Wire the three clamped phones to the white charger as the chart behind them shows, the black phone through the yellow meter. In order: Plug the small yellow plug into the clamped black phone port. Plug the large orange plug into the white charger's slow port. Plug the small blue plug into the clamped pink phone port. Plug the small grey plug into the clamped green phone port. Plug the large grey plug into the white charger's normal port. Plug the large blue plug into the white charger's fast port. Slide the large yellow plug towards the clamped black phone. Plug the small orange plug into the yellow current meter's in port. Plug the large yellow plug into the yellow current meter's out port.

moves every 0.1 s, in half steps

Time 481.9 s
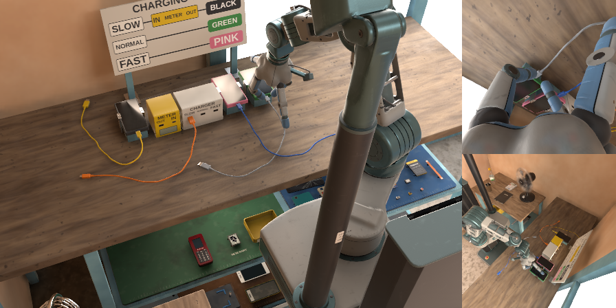C548 R530762548491598520407499464021t500480658i624500638m500520657r376500638e572663487

R494448436502488499500m500504500
R467476423506478500500
R446498418508470499500
R437506417510466498500
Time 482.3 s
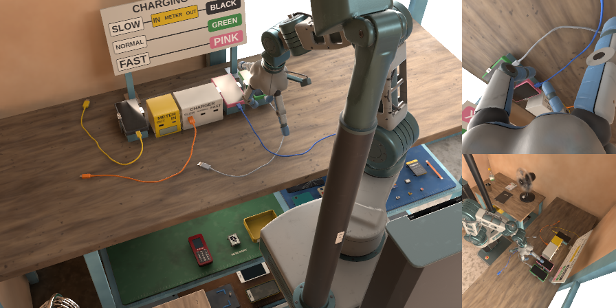C548 R522757533488596523414502449026t500478658i624500638m500523657r376500638e576658477

R437506417507466497500
R437508417500466496500
R435508418492464490500
R436508420483464485500
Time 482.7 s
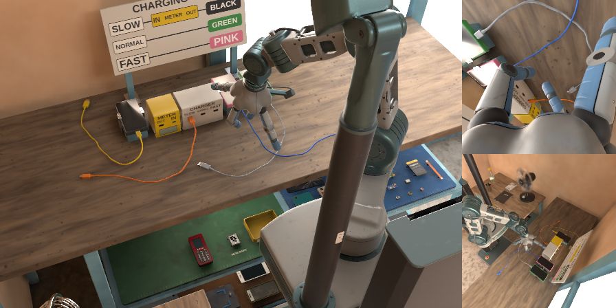C548 R511759518486597521427505432026t500478658i624500638m500523657r376500638e572657473

R435506423480466482500e442514512
R436506424477468481500e435518515
R443510432478472483500
R451516446482478488500
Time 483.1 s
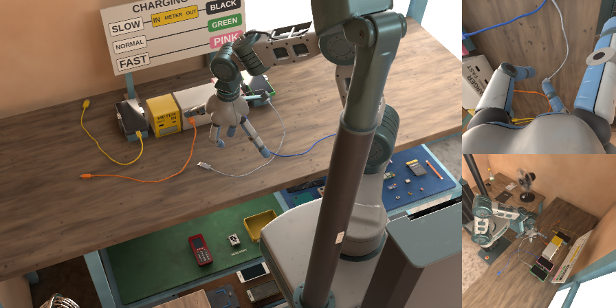C548 R497761500498600503447502415026t500478658i624500638m500523657r376500638e559660476

R460524464488486492500
R473526481
R486522493
hold
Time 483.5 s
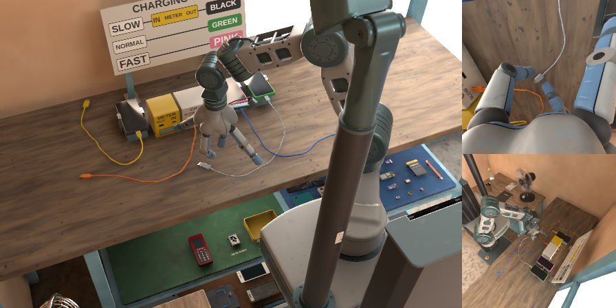C548 R492766496500600500451500413026t500478658i624500638m500523657r376500638e551663477

R500502500
R500500500500498500500
hold
R500500500500500500500
R501498502
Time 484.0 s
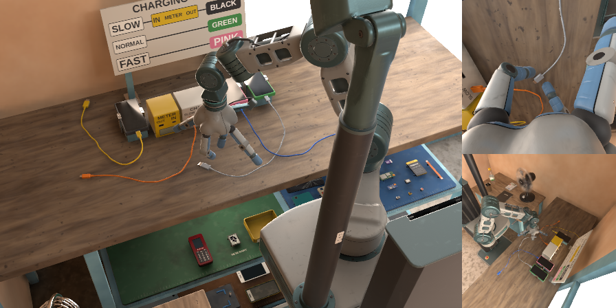C548 R492766496500600500452500412026t500478658i624500638m500523657r376500638e551663477

hold
hold
R490512497
R483526494
